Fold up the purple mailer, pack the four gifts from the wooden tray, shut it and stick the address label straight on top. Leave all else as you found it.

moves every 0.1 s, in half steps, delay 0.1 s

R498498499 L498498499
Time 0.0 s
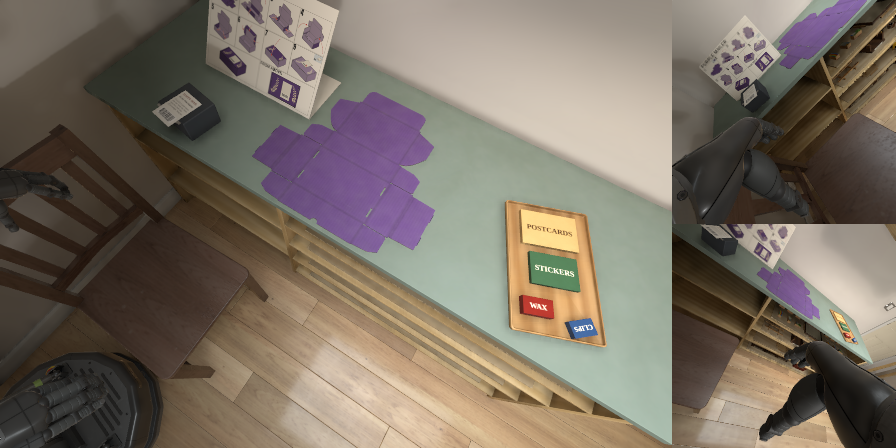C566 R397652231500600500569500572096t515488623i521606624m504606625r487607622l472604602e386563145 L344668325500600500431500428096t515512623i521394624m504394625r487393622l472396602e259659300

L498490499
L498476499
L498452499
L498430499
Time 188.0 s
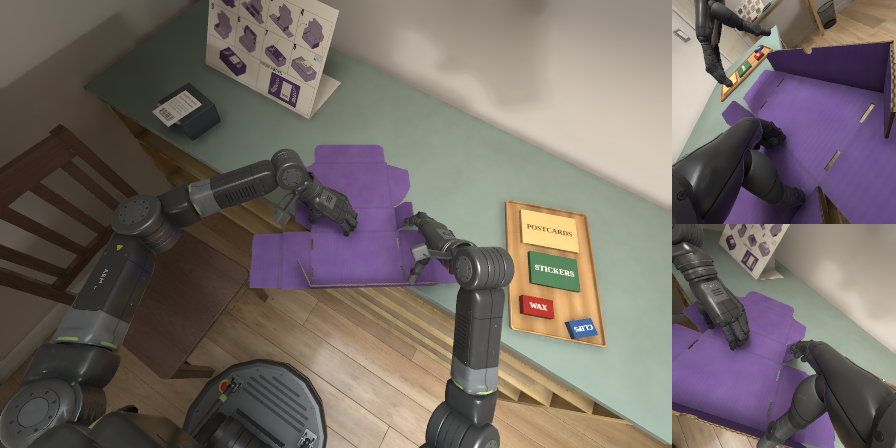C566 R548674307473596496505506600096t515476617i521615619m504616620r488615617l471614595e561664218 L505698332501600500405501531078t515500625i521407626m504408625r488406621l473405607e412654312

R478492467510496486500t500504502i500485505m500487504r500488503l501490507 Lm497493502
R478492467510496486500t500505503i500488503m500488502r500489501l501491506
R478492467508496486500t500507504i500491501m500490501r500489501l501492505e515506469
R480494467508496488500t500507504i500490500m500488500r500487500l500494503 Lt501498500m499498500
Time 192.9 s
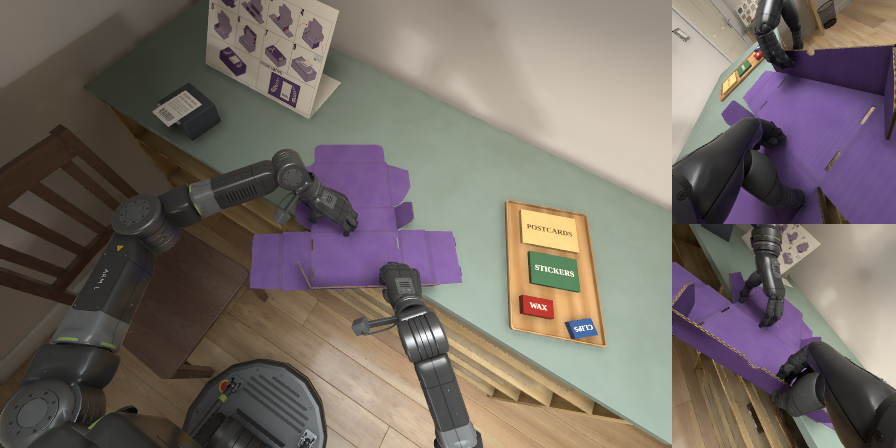C566 R537689291499599514496486599011t515533625i521558626m504560625r488560622l472561609e566680196 L505698332501600500405501531077t515500624i521408625m504408625r488406621l473405607e412654312

Rt500505500i500494500m500495500r500495500l501495500
Rt500506500m500495500r500495500l500495500
Rt500501500i500497499m500495500r500495500l500496500
Rt500505498i499496498m500500499r500492500l500494500
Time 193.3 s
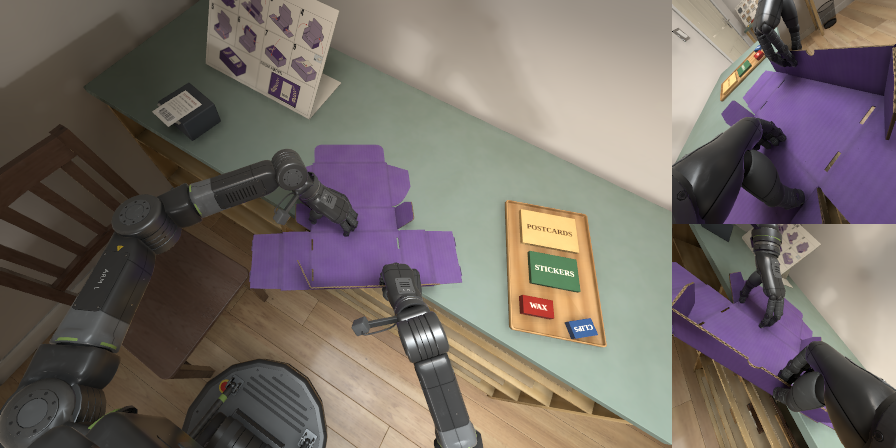C566 R537689291499599514496486599001t515537625i521552626m504554626r488554622l472555609e566680196 L505698332501600500405501531077t515500624i521408625m504408625r488406621l473405607e412654312

Rt501510496i499493497m500500498
Rt501516494i499491497m500499498r500498499
Ri500492497r500496498
hold
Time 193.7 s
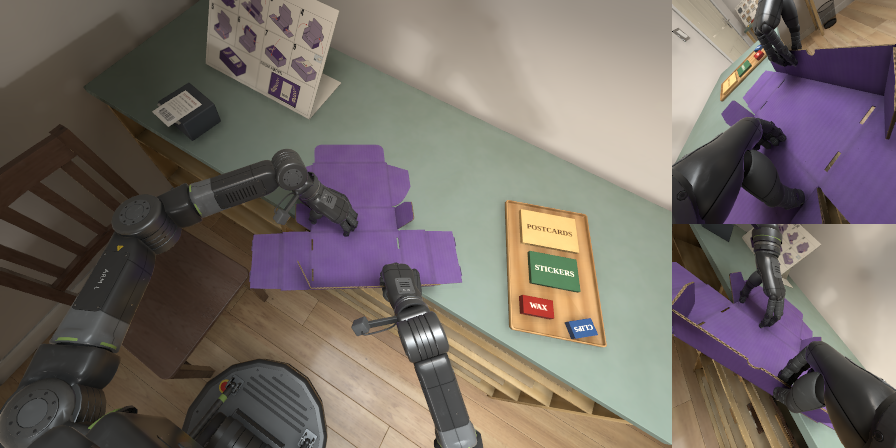C566 R537689291499599514496486599000t515537624i521551626m504552624r487551622l472550609e566680196 L505698332501600500405501531077t515500624i521408625m504408625r488406621l473405607e412654312

Ri499493497r501497498
Rr501496498
hold
Rr501497499
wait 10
L496520499
L496518499499500502500
L497512497
L497506497i500499500
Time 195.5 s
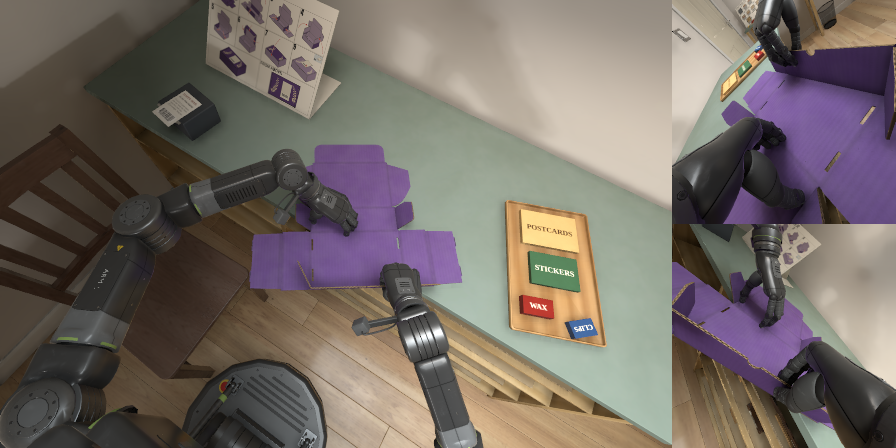C566 R537689291499599514496486599000t515537624i521551625m504552624r488551622l472550609e566680196 L505698332501600500405501531077t515500624i521408625m504408625r488406621l473405607e412654312

Ri500494498m500499500r500496498l500499500 L498498493
L499492489500500500500
L500488485
L500484485t500501500i500499500m500499500
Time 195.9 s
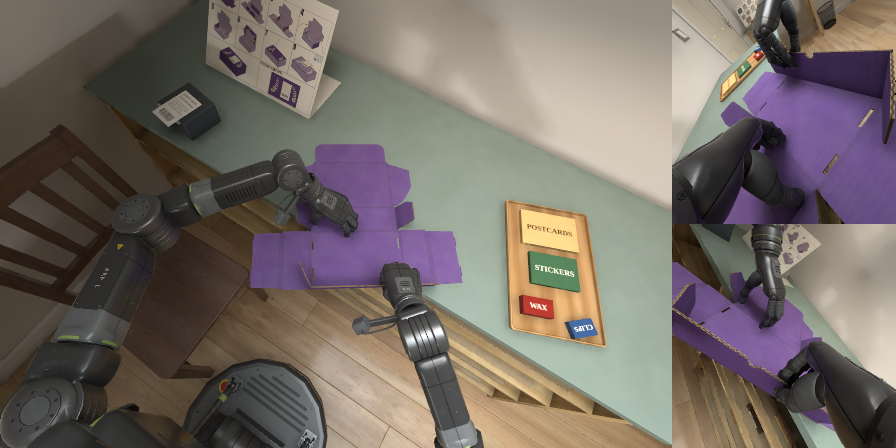C566 R537689291499599514496486599000t515537624i522551626m504552624r487550622l472550610e566679196 L505698331501600500405501531076t515499624i521407626m504407626r488406621l473405607e412654312

L499480483
L498480479
R499500498 L499478475
L500476471
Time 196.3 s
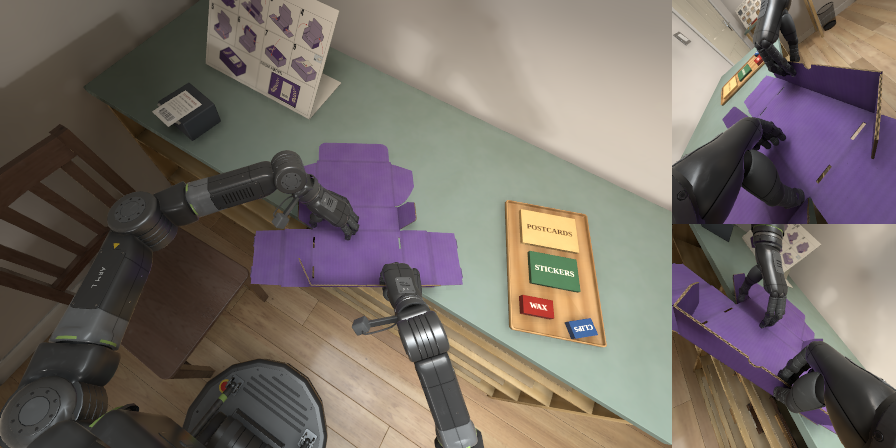C566 R537689291499599514496486599000t515538624i522551626m504552624r487550622l472550609e566679196 L505694328501600500405501531078t515499624i521407626m504407625r488406621l473405607e410653312

L500474471
L500472471
L497468472
L495462472e495478503
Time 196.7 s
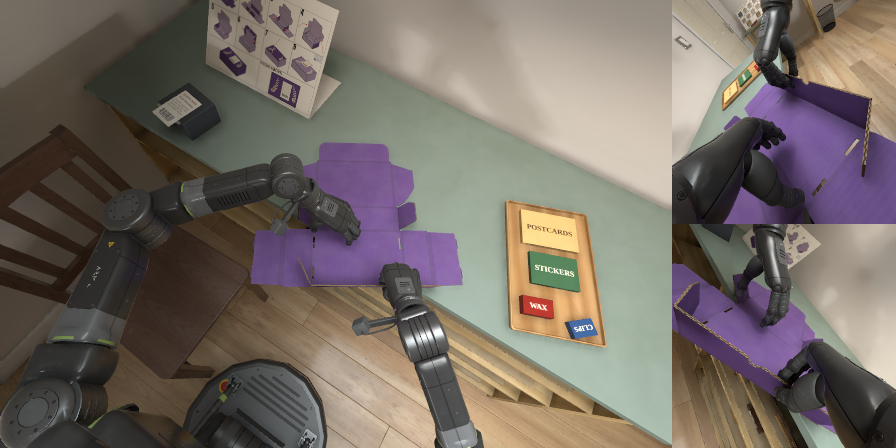C566 R537689291499599514496486599000t515538624i522551626m504552624r487550622l472549609e566680196 L505689322501600500405501531078t515499624i521407626m504407625r488406621l473405607e409651312

L495454474
L492448475
L488446476500498500500
L481448478500494500500
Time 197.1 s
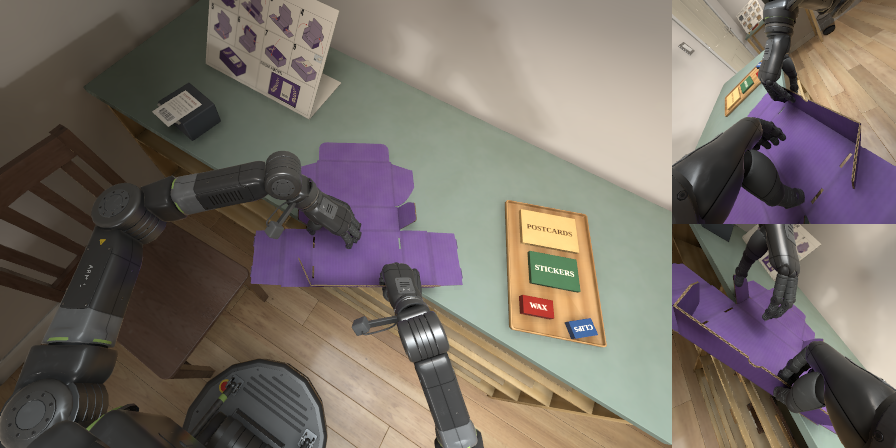C566 R537689291499599514496486599000t515538624i522551626m504552624r487550622l472549609e566680196 L504680317501600500405501531078t515499624i521407626m504407625r488406621l473405607e407646313

L470454481500486500500
Rt501514495m500498499r501496498 L455460483498478499500
L440466485498468499500
L433468487500462500500e421474492
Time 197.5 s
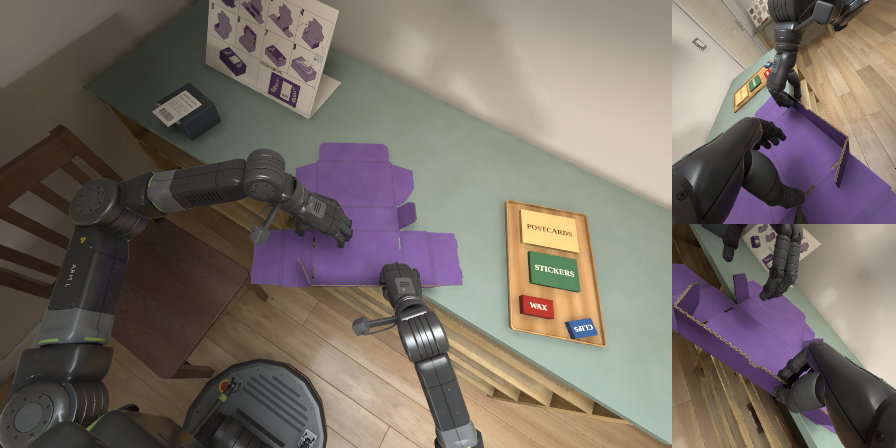C566 R537689291499599514496486599000t515538624i522551626m504552624r487550622l472549609e566680196 L497671313501600500402501520078t515499624i521407626m504407625r488406621l473405607e400642313

L431470487500462500500
L437474488499466502500
L448478492499472502500
L466486495500480500500
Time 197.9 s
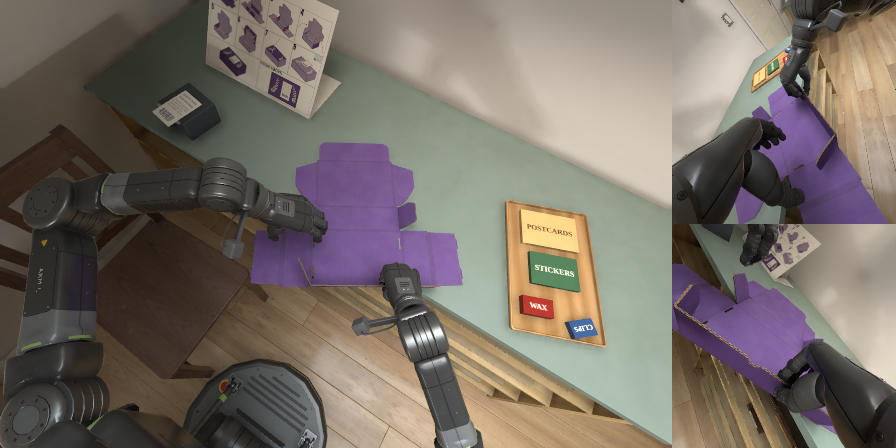C566 R537689291499599514496486599000t515538624i522551626m504552624r487550622l472549609e566680196 L484666311501600500400501494078t515499624i521407626m504407625r488406621l473405607e385637311

L485492496
hold
L499498498
hold
hold
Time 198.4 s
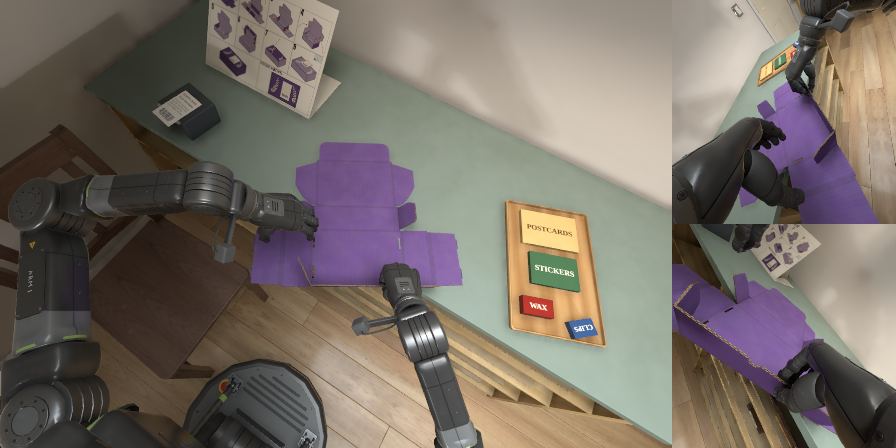C566 R537689291499599514496486599000t515538624i522551626m504551624r487550622l472549609e566680196 L481664311502600500401502488078t515499624i521407626m504407625r488406621l473405607e381636310

hold
R498498499500502500500 L500500508501496498500
R498498499500506500500 L499504518502490494500
R496498501500510500500 L494508536503482490500
R493498502500514500500 L493512548504476485500
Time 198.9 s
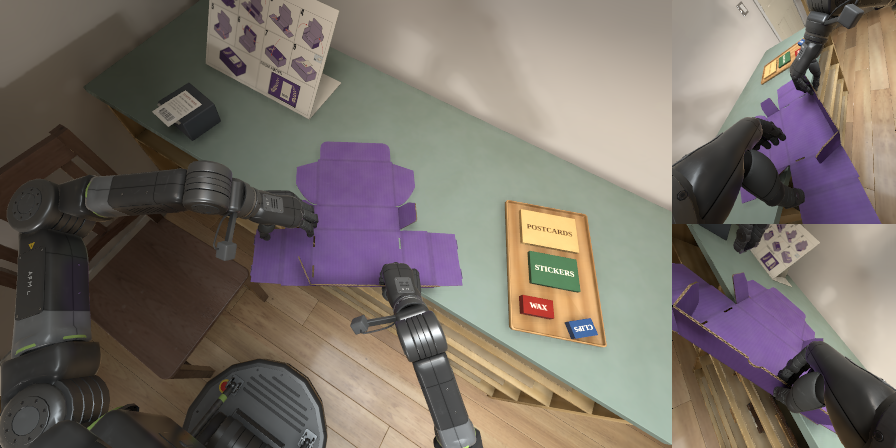C566 R537689291499599514499486599000t515537624i522551626m504552624r487550622l472549609e566680197 L481665313504600501401504484078t515499624i521407626m504407625r488406621l473405607e380637309

R491498504500516500500 L492514558505472483500
R491498504500518500500 L493516562507470481500
R491498504500520500500 L493516562507470481500
R491498504501520498500 L495514555507472483500
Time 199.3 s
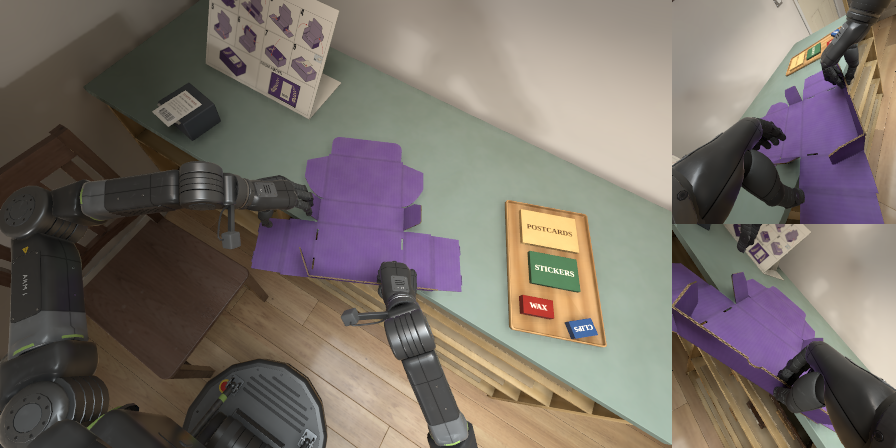C566 R535689292501599514510486599000t515537624i522551626m504552624r487550622l472549609e565681199 L480668326515599507408516465078t515499624i521407626m504407625r488406621l473405607e374640308

R490498506501518498500 L497510541506480487500
R492498506500518500500 L497506526505486491500
R490498506500520500500 L499502512
R490498506500520500500 L499498502
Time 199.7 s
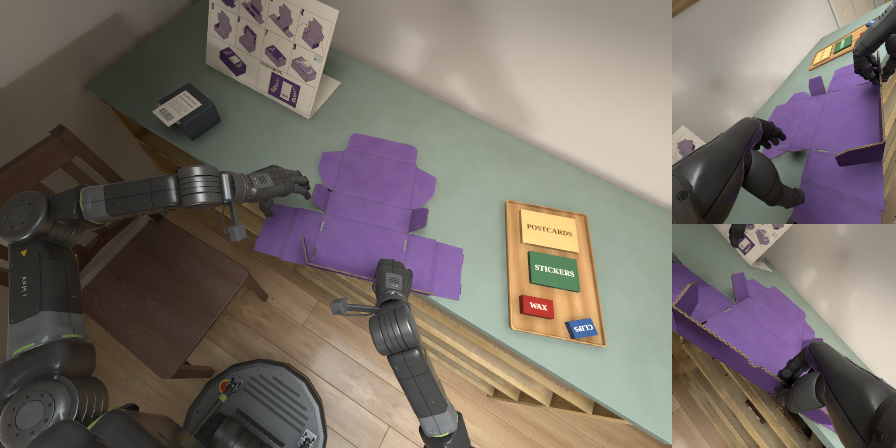C566 R534689294503599513523486596000t515537624i522551626m504552624r487550622l472549609e562681203 L479671334522597512415525454078t515499624i521407626m504407625r488406621l473405607e371643306

R490498506502518501500t500513496m500498499r502495498 L501496498500500500500
R491498504500518500500
R489498503500520500500
R487498501500520500500r500496498
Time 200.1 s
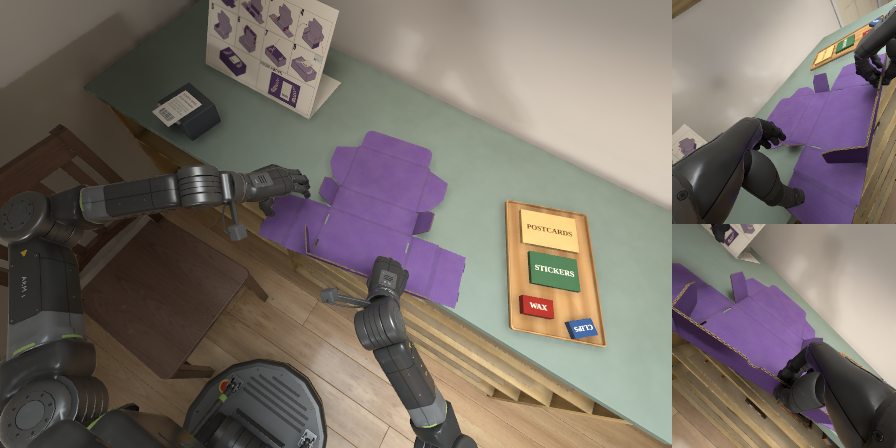C566 R532689295505599513535486593000t515537625i522551626m504551624r488550622l472549609e560682207 L479671334522597512415525454078t515499624i521407626m504407625r488406621l473405607e371644306

R486498498500518500500
R487498496500516500500e489496518
R490498497500512500500
R494498498500508500500
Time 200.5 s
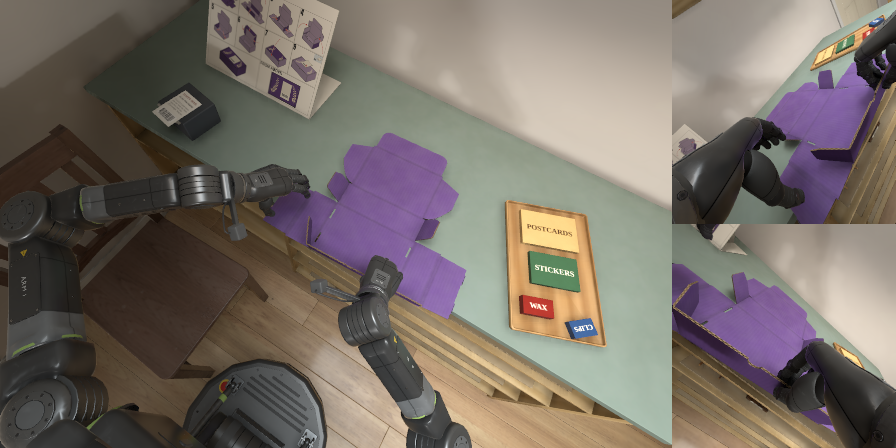C566 R529689295506599512546486588000t515537625i522551626m504551624r487550622l472549609e557682212 L479670334522597512415525454078t515499624i521407626m504407625r488406621l473405607e371643306

R497500497500504500500
hold
hold
hold
hold
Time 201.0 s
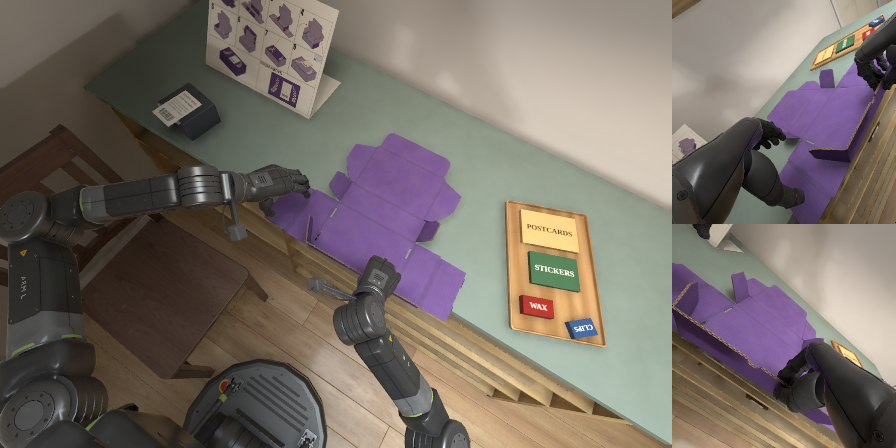C566 R528689295507599512548486587000t515537625i522551626m504551624r487550622l472549609e556682213 L479671334522597512415525454078t515499624i521407626m504407625r488406621l473405607e371643306

hold
R501498496
R502498494
L501496496
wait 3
Rt500507498i499497499m500499499r501498499 Lt500506500i500495500m500494500r500495500l499496498
Rt500499500i500499500m500499500r500499500 Lt500511499i500492500m500489500r500489500l499492496
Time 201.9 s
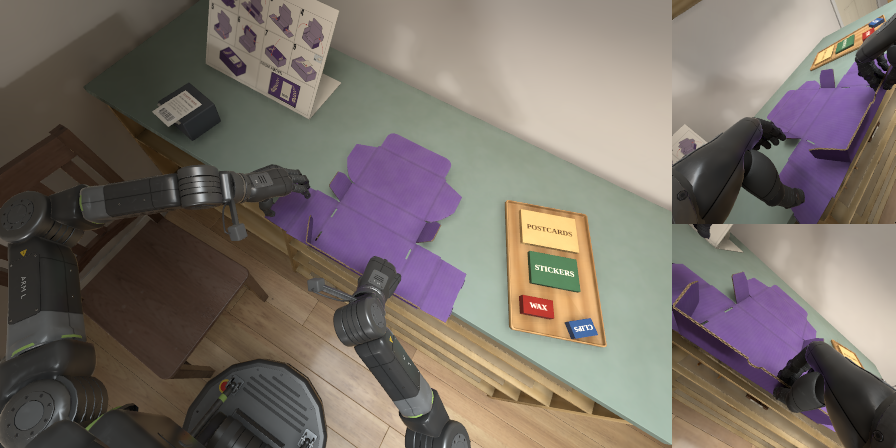C566 R528689295507599512548486587000t515537625i522551626m504551624r487550622l472549609e556682212 L479670334522597512415525454078t515499624i521407626m504407625r488406621l473405607e371643306

Ri500501500m500501500r500501500l500501500 Lt500515497i500486497m500485498r500487498l499488493
Rt500499500i500502500m500502500r500502500l500502500 Lt500516493i500484493m500484494r500484495l500485491
Rt500499500i500506501m500503500r500503500l500503500 Lt500516492i500482490m500483491r500484492l500484488
Rt500498499i501505500m500504500r500503500l500504500 Lt499516490i500482487m500484489r500484490l498484486
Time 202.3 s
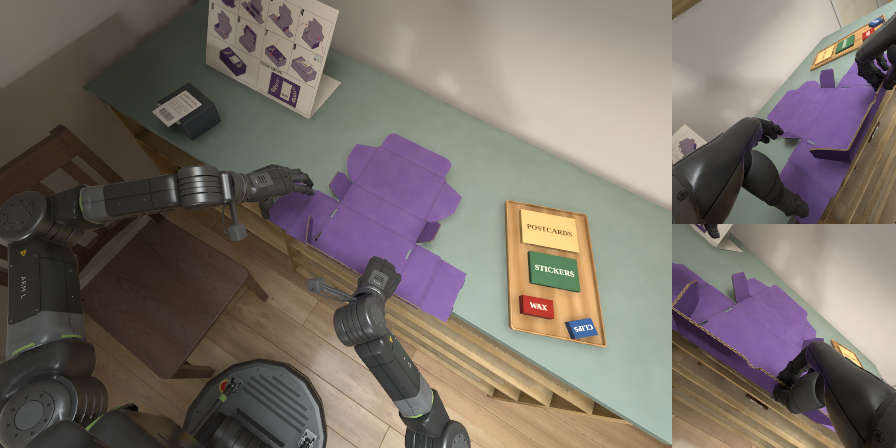C566 R528689295507599512548486587002t515534625i521550626m504552623r487551622l472550609e556682212 L479670334522597512415525454096t515516621i521392623m504390623r488391619l472395601e371643306

Rt500493499i501515500m500509501r500508499l500513500 Lt499515488i500484488m500486489r500485489l497486486
Rt500488499i500518500m500515501r500513500l500516500 Lt501510491m500490492r500489491l497491490
R501498498t500485500i499519499m500516501r500516500l500519500 Li500496496
Rt500484500i499518499m500517501r500516501l500518500 L501498498
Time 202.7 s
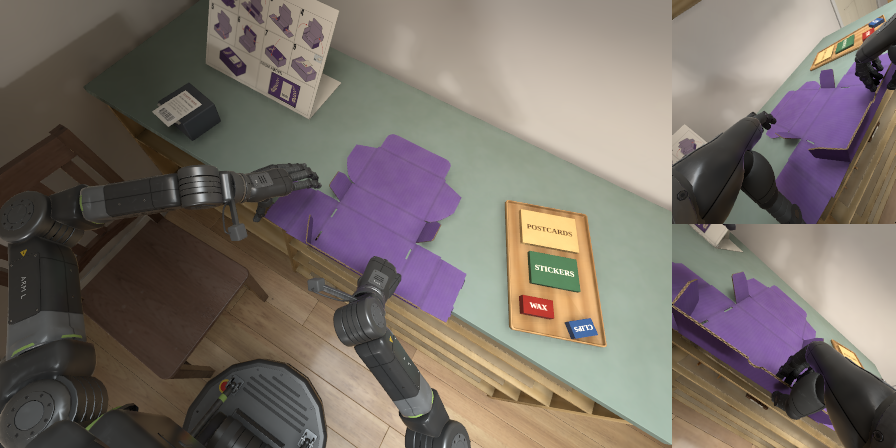C566 R528689295507599512548486587019t515528624i522562626m504562624r487560621l472563609e556682212 L479670334522597512415525454096t514535608i521371608m504372610r487371606l470377586e371643306

Rt500483500i500518499m500518500r500519500l499520500
Rt500483500i500518499m500519500r500521500l500518498
Rt500487500i500513500m500514500r500516500l500513497
Rt500494500r500510500l501506498
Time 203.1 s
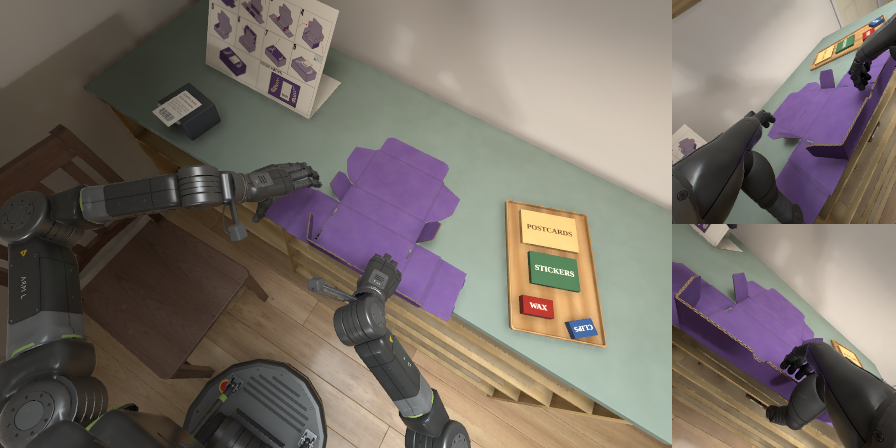C566 R528689295507599512548486587064t515507624i521586625m504586625r487584622l472588609e556682212 L479671334522597512415525454096t515536607i521371607m504370608r487369604l470377585e371643306

Rt500498500l500503499
Ri500501500
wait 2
L501498498501498498500
L499502498
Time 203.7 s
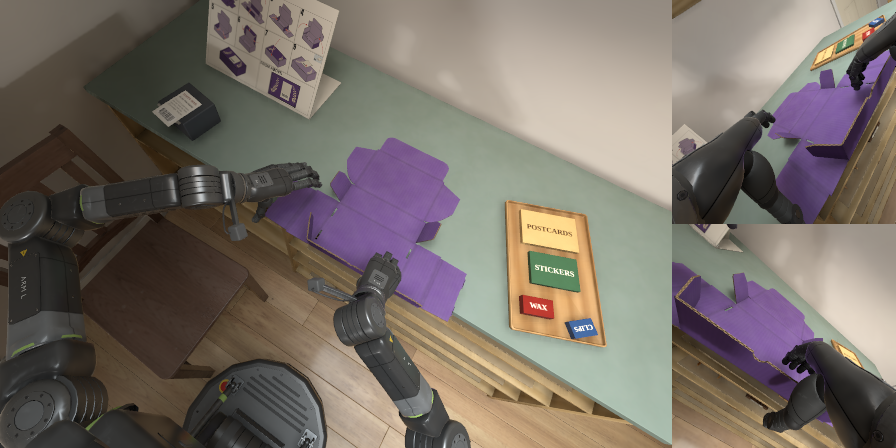C566 R528689295507599512548486587078t515500624i521593625m504593625r487594622l472595607e556682212 L479671334522597512415525454096t515536607i521371607m504370608r487369604l470377585e371643306

L493516494504494495500
L486534492508488492500
R501494496 L477558487512482487500
R499488496 L469574483516476482500
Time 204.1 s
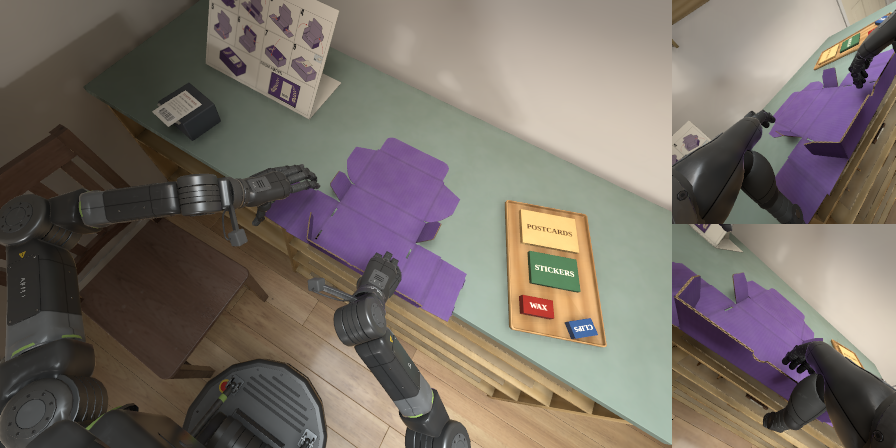C566 R528689295506599512548486587078t515500624i521593625m504593625r487594622l472595607e556682212 L478674334525596515418529451096t515536607i521371607m504370608r487369604l470377585e368646305

R500476494 L464586480519472478500e457548469
R498464493500502500500 L465588478519472476500
R498452491 L469584477521474477500
R497446489500502500500 L472582473521474477500
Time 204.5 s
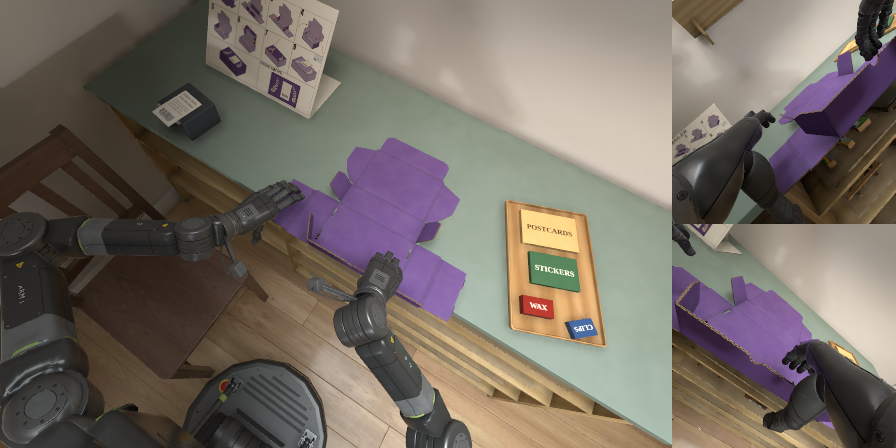C566 R528685294507599512549486586078t515500624i521593625m504593625r487594622l472595607e556680214 L472690331534589531433546442096t515536607i521370607m504370608r487369604l470377585e360655299

R500450492500498500500 L480572467525478476500
R503456497498492499500 L489564457528484475500
R505470504496482499500 L499556452530488475500e515574477
R509480511496472501500 L502554449530490475500e523576477
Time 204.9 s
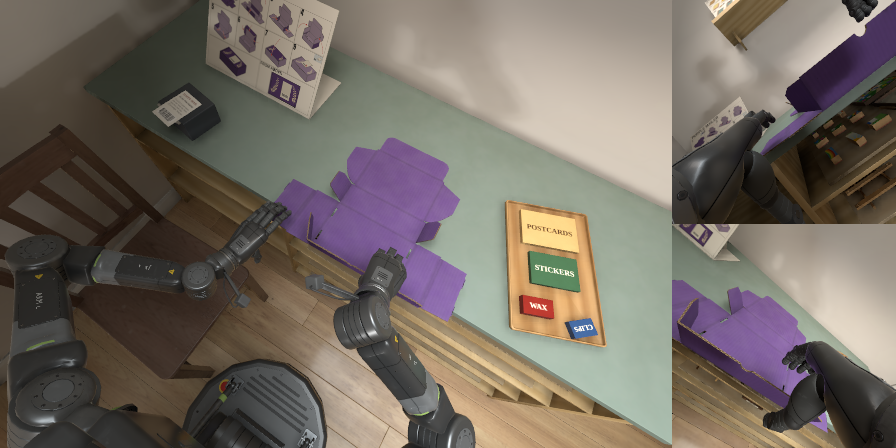C566 R528675293507599512547486587078t515500624i521593625m504593625r487594622l472595607e557676217 L467705326542576550452565442096t515536607i521370607m504370608r487369604l470377585e358669293

R512492516496464501500 L507552452529492477500
R513498520494462500500 L511558455527492478500
R511498520494462500500 L514556466522492479500
R511498522493460502500 L513556475515494483500
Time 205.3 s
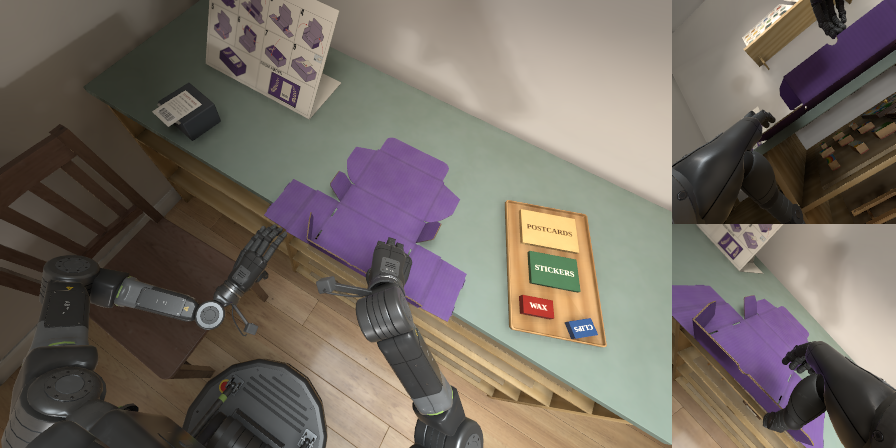C566 R530673296504600509526490596078t515500624i521593625m504593625r487594622l472595607e559673216 L469716317549557566468582454096t515536607i521370607m504370608r487369604l470377585e363685288

R511498520495460503500 L512544487509496490500
R512498522496460501500 L508530494
R513498520496460501500 L505516497502498501500
R511496522494460500500 L502506499
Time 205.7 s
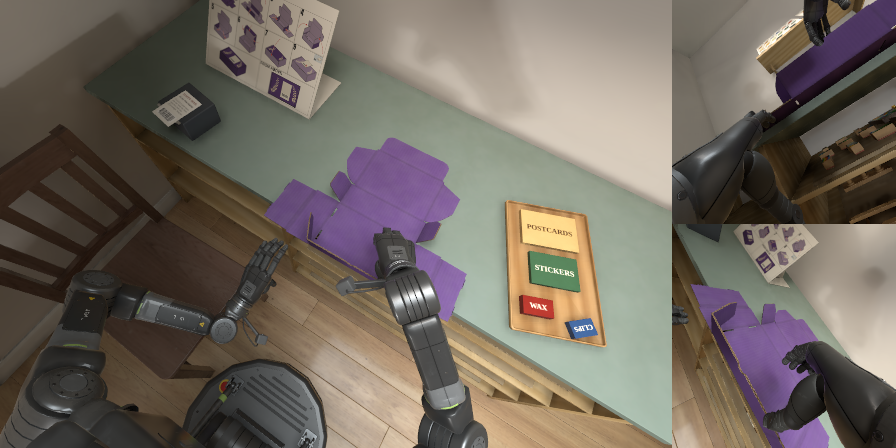C566 R532673301501600505499495600078t515500624i521593625m504593625r487594622l472595607e560671216 L471726314551547572476588459096t515536607i521370607m504370608r487369604l470377585e369695283

R509498519494462500500
R509500519496462501500
R509506519498460501500
R509510519498460499500
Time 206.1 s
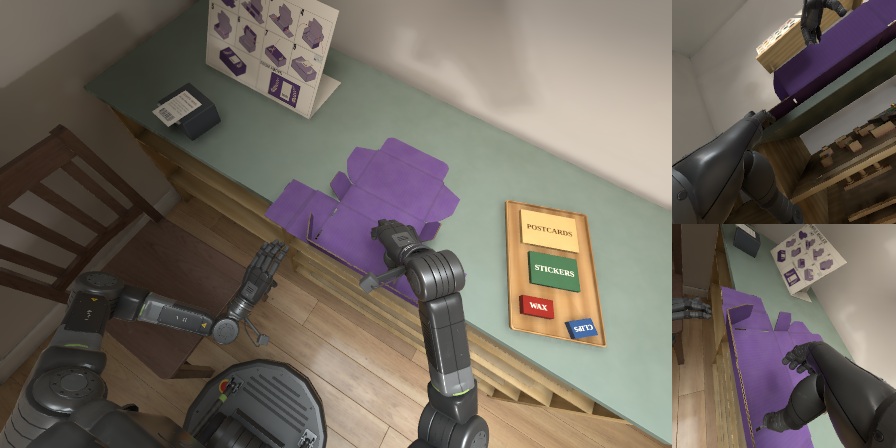C566 R534674305500600500471500596078t515500624i521593625m504593625r487594622l472595607e559667220 L471727314551547572476588459096t515536607i521370607m504370608r487369604l470377585e369695283

R508512517500460500500
R506514514500460500500
R506514514500460500500
R506514514501460498500
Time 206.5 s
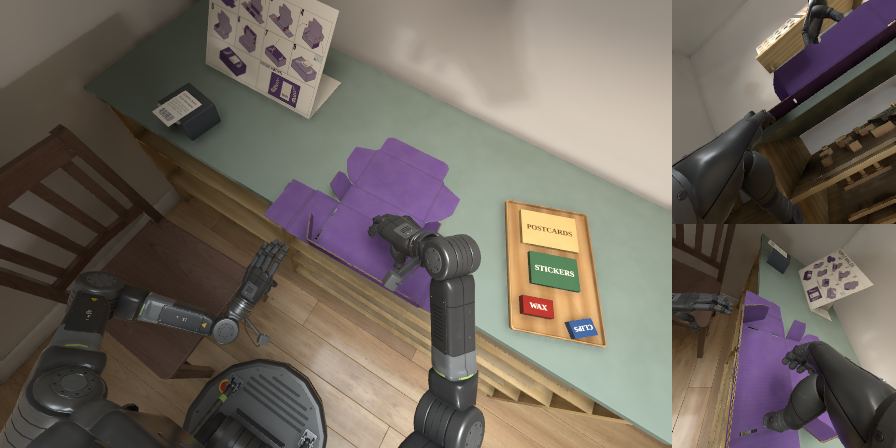C566 R536676309500600499446500584078t515500624i521593625m504593625r487594622l472595607e556665224 L471727314551547572476588459096t515536607i521370607m504370608r487369604l470377585e369695283

R506518514500460500500
R507522512500464500500
R506536510500470500500
R505554505502480499500
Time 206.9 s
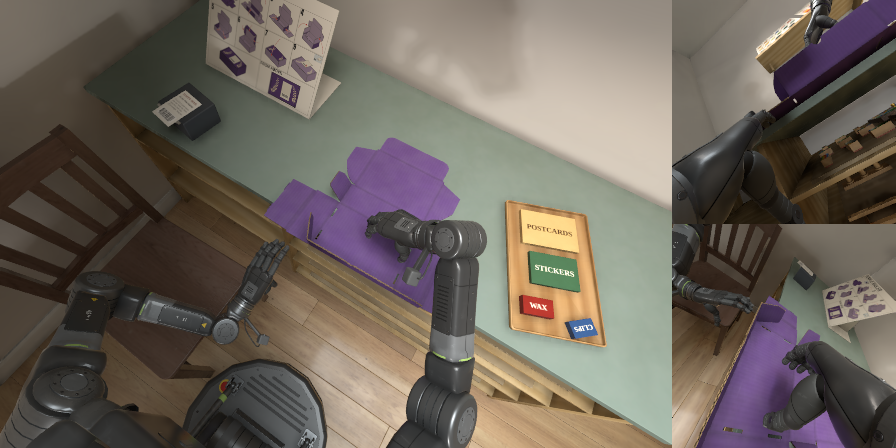C566 R537680313500600499425501566078t515500624i521593625m504593625r487594622l472595607e552662229 L471727314551547572476588459096t515536607i521370607m504370608r487369604l470377585e369695283

R501566502502490499500
R502570499500496500500
R501558498
R501544498
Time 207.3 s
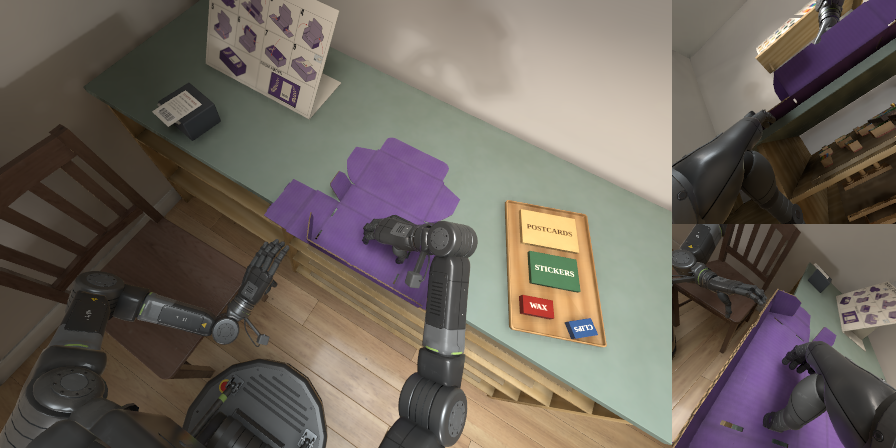C566 R538693314500600500419500558078t515500624i521593625m504593625r487594622l472595607e550666230 L471727314551547572476588459096t515536607i521370607m504370608r487369604l470377585e369695283

R499526498
R499520498
R501522496
R503524497
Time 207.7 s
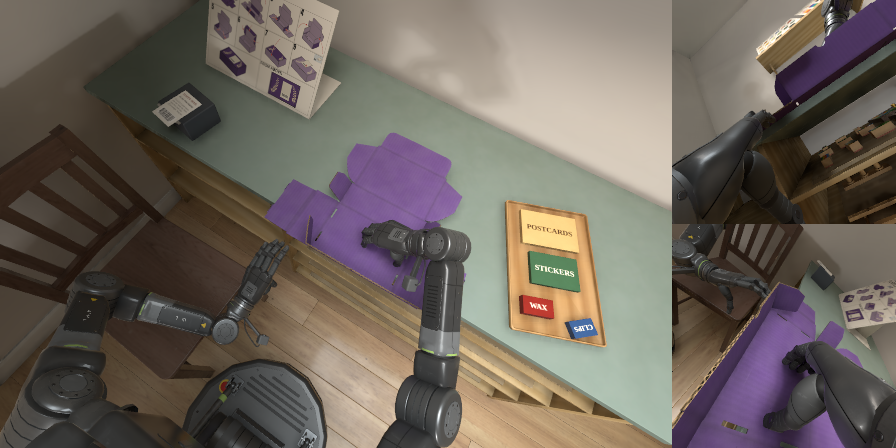C566 R537698314500600501418500558078t515500624i521593625m504592624r487594622l472595607e549668229 L471726313551547572476588459096t515536607i521370607m504370608r487369604l470377585e369695283

R503526497m500502501
Rm500503501
Rm500503502
hold
Rt500502500m500504502
hold
Rm500505502
L501500502
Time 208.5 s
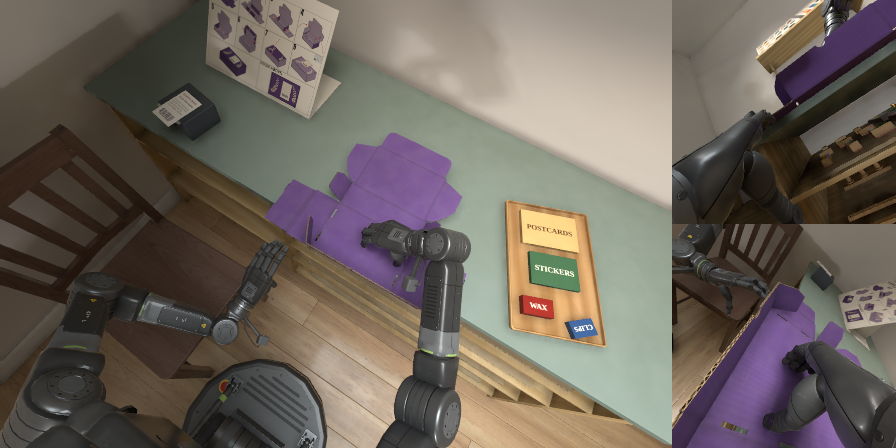C566 R537698314500600501418499558078t515499624i521593625m504592625r487594622l472595607e549669229 L471727313551547572476588459096t515536607i521370607m504370608r487369604l470377585e370695283

Rm500506502 L501500504
Rt500503501
Rm500506502
hold
Rm500507502
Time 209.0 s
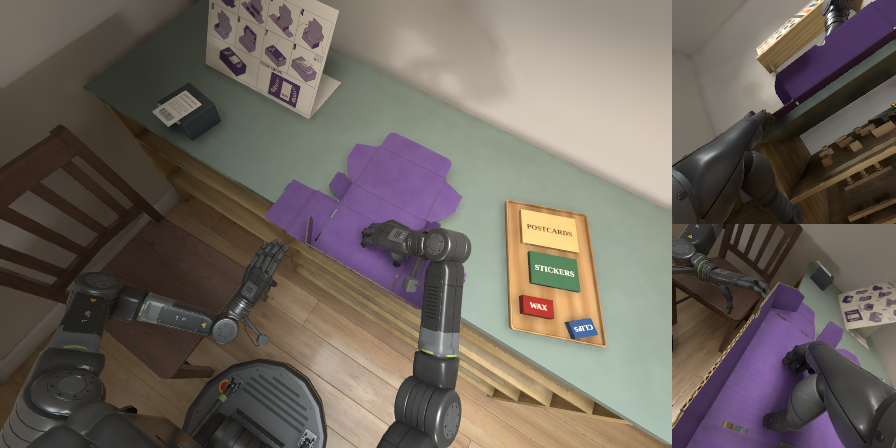C566 R537698314500600501418499558078t515500625i521593625m504592625r487594622l472595607e549669229 L471727314551547572476588459096t515536607i521370607m504370608r487369604l470377585e370695283

hold
L507498506
L511498513e510496509
Rm500508501 L516498525e515496513
L522500533e517496513
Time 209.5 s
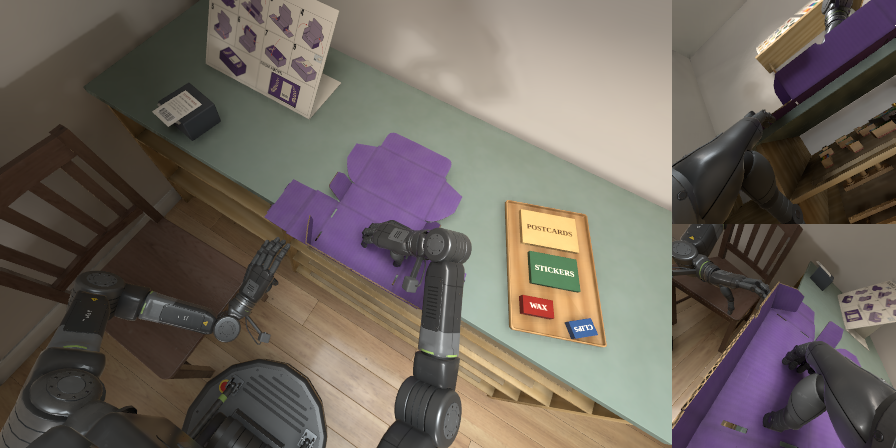C566 R537698314500600502419499558077t515500625i521593625m504592625r487594622l472595607e549669229 L472726316551547572476588459096t515536607i521370607m504370608r487369604l470377585e370695284

L525500538
Rm499508501 L526498541
L525500538
L522498533
